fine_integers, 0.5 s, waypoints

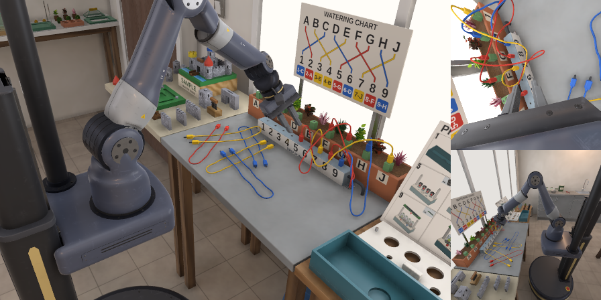R 611 -25 966, 44 -31 -85, -88 6 -47, 26. Base. Camera -159 -787 1532, 48 70 -53, 83 -55 1
61149,-2465,96568,-19025,21870,-8170,2579,0,0,0

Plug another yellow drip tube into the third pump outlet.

58593,2940,93823,-24824,15438,-10965,2579,-3,-5,-4
